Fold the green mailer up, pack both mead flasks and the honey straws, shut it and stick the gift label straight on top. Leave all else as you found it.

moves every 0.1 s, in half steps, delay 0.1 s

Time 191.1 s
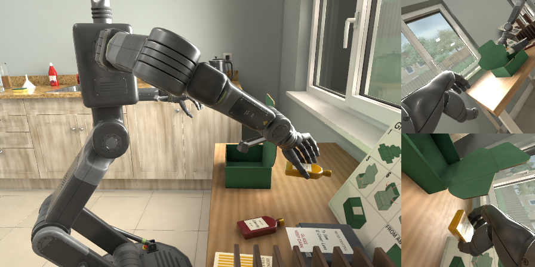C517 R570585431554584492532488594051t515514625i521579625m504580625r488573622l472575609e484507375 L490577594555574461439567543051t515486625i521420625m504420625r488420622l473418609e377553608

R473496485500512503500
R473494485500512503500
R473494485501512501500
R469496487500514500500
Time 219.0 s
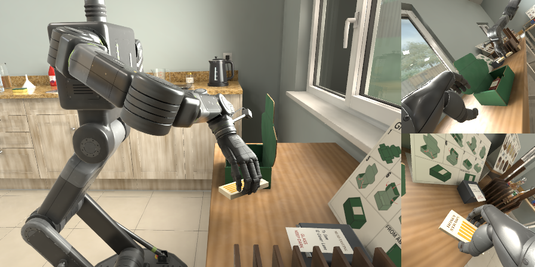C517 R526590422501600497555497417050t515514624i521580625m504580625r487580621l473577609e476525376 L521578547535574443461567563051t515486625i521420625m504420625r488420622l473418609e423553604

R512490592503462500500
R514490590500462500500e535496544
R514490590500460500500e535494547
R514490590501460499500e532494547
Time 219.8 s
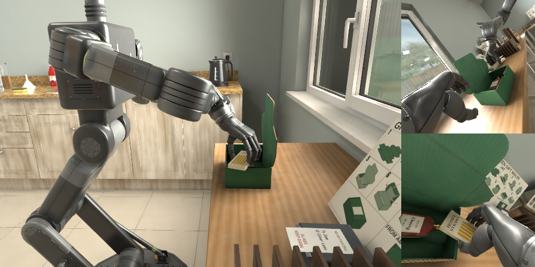C517 R531586461502600498591497460050t515514624i521580625m504580625r487580621l473577609e490524395 L521578547535574443461567563051t515486625i521420625m504420625r488420622l473418609e423553604

R514492590501460499500e523494552
R515496592501460499500e521494553
R515502586501464499500
R517530558501476499500
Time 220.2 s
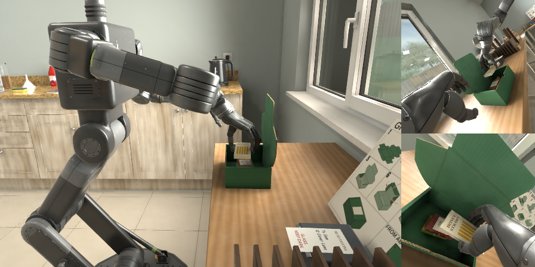C517 R534586480503600499599497487050t515514624i521580625m504580625r487580621l473577609e494523406 L521578547535574443461567563051t515486625i521420625m504420625r488420622l473418609e423553604

R518558525501488499500
R516564504
R508550497e495522511
R503536494
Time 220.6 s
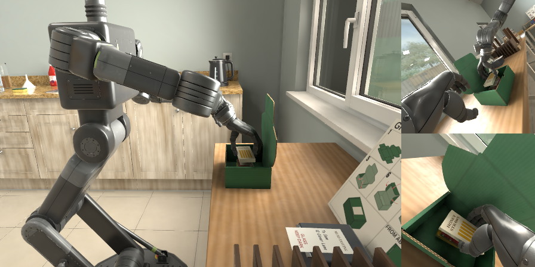C517 R537595488504600500600496499050t515514624i521580625m504580625r487580621l473577609e495528413 L522578547535574443461567563051t515486625i521420625m504420625r488420622l473418609e423553604

R500522497
R499512499
hold
hold
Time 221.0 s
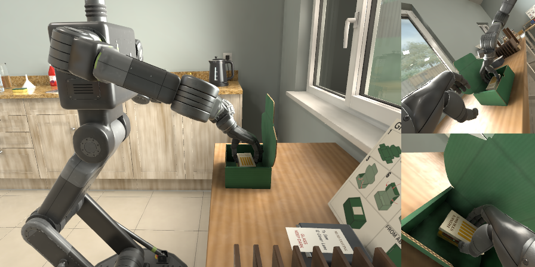C517 R538600488504600500600496499050t515514624i521580625m504580625r487580621l473577609e494530414 L521578547535574443461567563051t515486625i521420625m504420625r488420622l473418609e423553604

R499502499t500509499i500495499r501499500 L502500480513508498500t500498500i500503500m500503500r500503500l499504500
Rt500503500i500498500m500499500r500499500 L506504462524516495500t500496499i500502500m500501500r500504500
R500500497t500499500i500501500m500501500r500501500l500501500 L510506454531520494500t501482497i500509499m500505499l500503500
R500498497t500499500i500501500m500502500l500502500 L509506456531520494500t500497500i500502500m500502500
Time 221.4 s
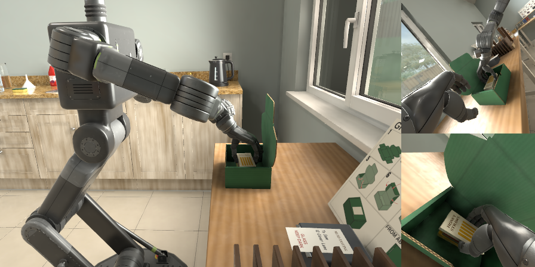C517 R538601488504600500600496499051t515514624i521580625m504580625r488580621l473577609e494530414 L522579543533578447466562571048t515485625i521422625m504422625r488422622l472421609e427551606

R499494499t500498500i500502500m500502500r500502500l500503500 L506506456532520495500t501488498i500507499m500505499
R499484499t500498500i500503500m500503500r500503500l500503500 L504506455531518494500t499507501i500498500m500500501
R493458499t500494500i500506500m500506500r500506500l500507500 L504504455531518494500
R487432499t500492500i500507500m500507500r500507500l500509500 L504504455531520494500
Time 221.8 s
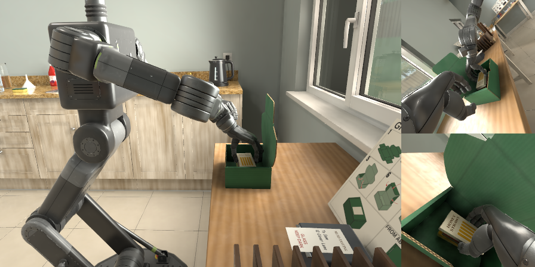C517 R538599488504600500600496499057t515511624i521583625m504583625r487583621l473580609e494529413 L524581534529588464481543588035t515476624i521427625m504425625r488423622l473422609e441547607

R484414496500500492500t500494500l500508500e511458486 L506506456531520494500
R484412493498502484500r500503500e511456486 L506506453531520494500
R484416491496504475500l500502499e508464491 L506506453531520494500
R487424488496504469500l500502499e506472494 L506506453531520494500
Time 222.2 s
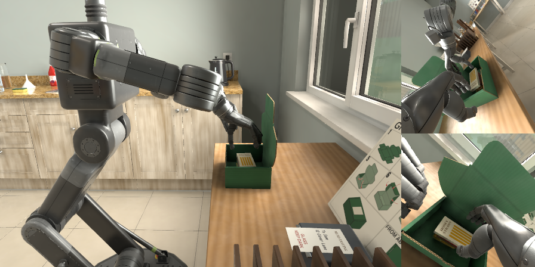C517 R535584488510600500600490498069t515505624i521589625m504589625r487589621l472589609e496522411 L526583527529593478494524597042t515482624i521425625m504424626r488423622l473422609e450547604

R488428486498504465500e504476493 L504508455530518495500
R488432486498504465500e504478496 L505506457528518494500
R488432486498504465500e504478501 L502502472518512495500
R487434488496504466500e506476506
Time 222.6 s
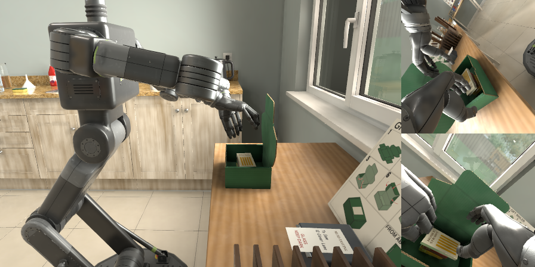C517 R534569485533594498594467495070t515504624i521589625m504589625r487589621l473588610e497517409 L527585518530595495508503600042t514482624i521425625m504424626r488423622l473422609e462549596

R488436489496504466500
R488436489498504468500 L497498500500500500500
R490434488496504466500
R488438486498504468500e506476511
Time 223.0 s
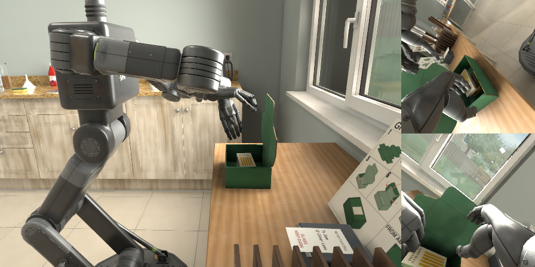C517 R533555483554584495583445494070t515504624i521589625m504589625r487589621l473588610e498513410 L527585517531595497510500600042t514482624i521425625m504424626r488423622l473422609e464549595

R493460490498502479500
hold
R499496499
hold
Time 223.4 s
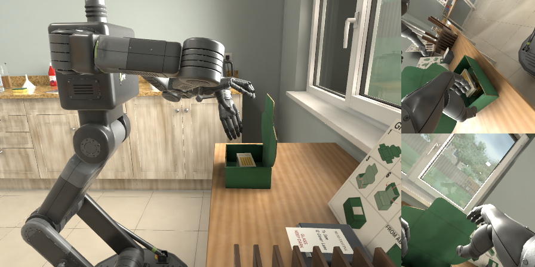C517 R532546481566574493574433493070t515504624i521589625m504589625r487589621l473588610e498509411 L527585517531595497510500600042t514482624i521425625m504424626r488423622l473422609e464550595

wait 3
R496498496 L496496499
L494494497
hold
hold
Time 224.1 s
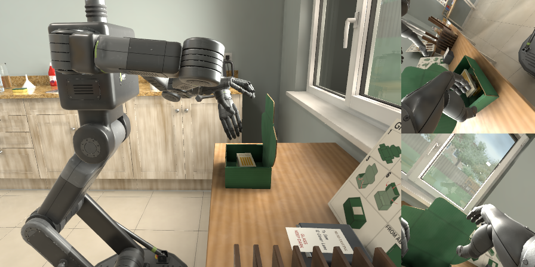C517 R532546481566575493574433493070t515504624i521589625m504589625r487589621l473588610e498509411 L527585517531595497510500600042t514482624i521425625m504424626r488423622l473422609e464549595

hold
R520484499t500506500i500494500m500495500r500495500l499498500 L506522497
R540470499501502499500l499498500 L513544495
R552464497t500506500i500494500m500495500r500495500l499499499 L515550495
R551466499t500505500i500495500m500495500r500495500l499502499e500472492 L514542497
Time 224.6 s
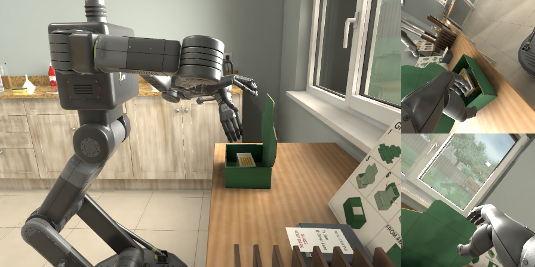C517 R536544481567574493574433493062t515508624i521585625m504586625r487586621l473584611e498508410 L528589517531595497510500600042t514482624i521425625m504424626r488423622l473422609e463551594

R551464499t500505500i500495500m500495500r500495500l499503498e500470494 L511538497
R545466499i500495500m500495500r500495500l499505498e500472497 L508536497
R528478499t500504500i500495500m500495500r500495500l499508498e500486497 L506522497
Rt500504500i500495500m500495500r500495500e500496497
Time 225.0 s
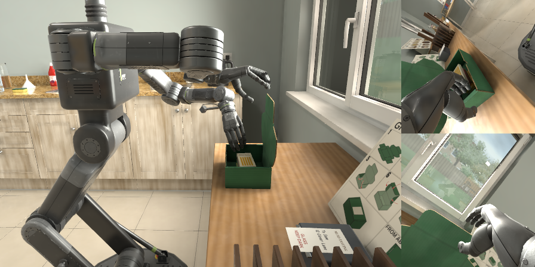C517 R548537482566574493574433492050t515514624i521578625m504579625r487579621l473583611e498502409 L532599516531595497510500600042t514482624i521425625m504424626r488423622l473422609e463554591

R499496499t500504500i500495500m500495500r500495500
Rt500504500i500495500m500495500r500495500
Rt500504500i500495500m500495500r500495500
Rt500504500i500496500m500495500r500495500
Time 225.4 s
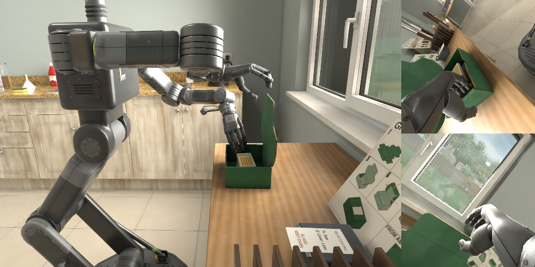C517 R548536482567574493574433492039t515519624i521572625m504573625r487573621l472590609e498502409 L532599516531595497510500600042t514482624i521425625m504424626r488423622l473422609e463554591

Ri500495500m500495500r500495500
Rt500503500i500495500m500495500r500495500
Rt500503500i500495500m500495500r500495500
Rt500504500i500495500m500495500r500495500
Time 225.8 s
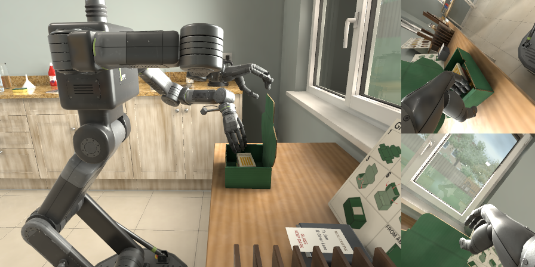C517 R548536482567574493574433492030t515522624i521567625m504568625r488568621l472590609e498502409 L532599516531595497510500600042t514482624i521425625m504424626r488423622l473422609e464554591

Rt500504500i500495500m500495500r500495500
Rt500504500i500495500m500495500r500495500
Rt500504500i500495500m500495500r500495500
Rt500504500i500495500m500495500r500495500
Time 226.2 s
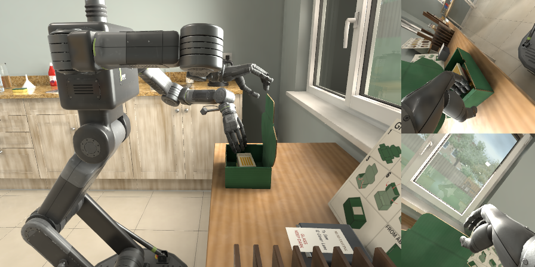C517 R548536482567574493574433492020t515526624i521561625m504562625r488562622l472590609e498502409 L532599516531595497510500600042t514482624i521425625m504424626r488423622l473422609e464554591

Rt500504500i500495500m500495500r500495500 Lt501498500m500502499r500502500l500503500
Rt500504500i500495500m500495500r500495500 Lt501495500i500504500m500506499r500505500l500506500
Rt500504500i500495500m500495500r500495500 Lm500505500
Rt500504500i500495500m500495500r500495500 Lt500496500m500504500r500505500l500506500
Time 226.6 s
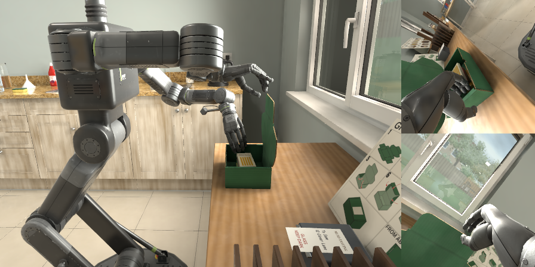C517 R548536482567574493574433492008t515531624i521554626m504555626r488555622l472590609e498502409 L532599516531595497510500600037t515479624i521427625m504428625r488427622l473426609e464554591

Rt500504500 Lt500496500i500503500m500504500r500505500l500505500
Rt499504500 Li500503500m500505500r500505500l500505500
Rt499504500 Lt500496500i500503500r500505500l500505500
Rt500504500 Lt500496500i500503500m500504500r500505500l500505500
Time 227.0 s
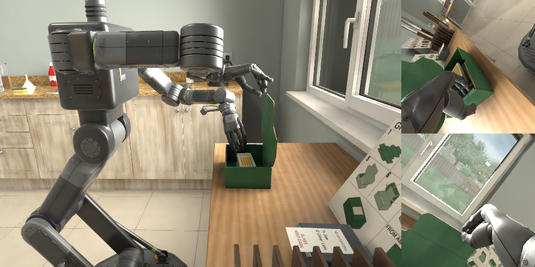C517 R548536482567574493574433492000t515536624i521550626m504551626r488551622l472590609e498502409 L532599516531595497510500600029t515475624i521430625m504432625r488432622l473431609e464554591

Rt500504500 Lt500496500i500503500m500505500r500505500l500504500
Rt500505500 Lt500496500i500503500r500505500l500504500
Rt500504500 Lt500496500i501503500m500505500r500505500l500504500
Rt501509497i499495498m500497499 Lt500496500i501503500m500505500r500505500l500504500
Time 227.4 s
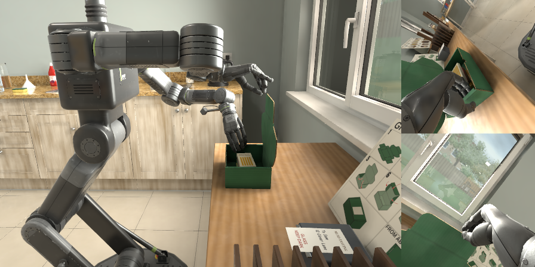C517 R548536482567574493574433492000t515540625i521551626m504551625r488551622l472590609e498502409 L532599516531595497510500600019t516470624i521434625m504438625r488439622l473437609e464554591

Rt502518492i499489495m501495497 Lt499496500i500503500m500505500r500505500l500504500
Rt502516493i499490496 Lt499496500i500503500m500505500r500505500l500504500
Rt502510496i499493497m500498499 Lt500496500i500503500m500505500r500505500l500504500
Rt501500499i499498499m500500501 Lt500499500i500503501m501500500r500501500l500504500
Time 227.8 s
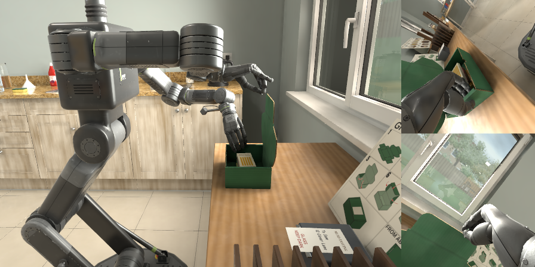C517 R548536482567574493574433492000t515544623i522551626m504549624r488551622l472590609e498502409 L532599516531595497510500600011t515467624i521437625m504443625r488443622l473441609e464554591

Lt500500499i500503501m500499500r500500499l500504500
Rt500501499 Li500504500r500499499
Rm500500499 Li500507500
hold
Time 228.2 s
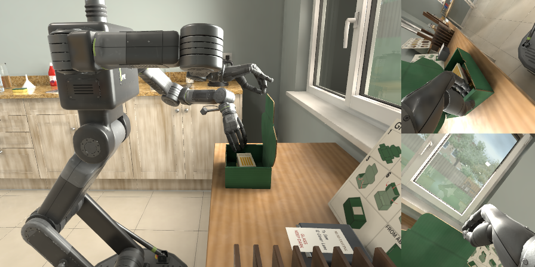C517 R548536482567574493574433492000t515541623i521551625m504549625r488551622l472590609e498502409 L532599516531595497510500600010t515467624i521441626m504443626r487443622l473446609e464554591

Lt500500501i500506500
Lt501488497i499507497m500504498r500502499l499501500
Lt503471488i499515492m501509496r501503499
Lt506459477i498523487m501512494r501505498
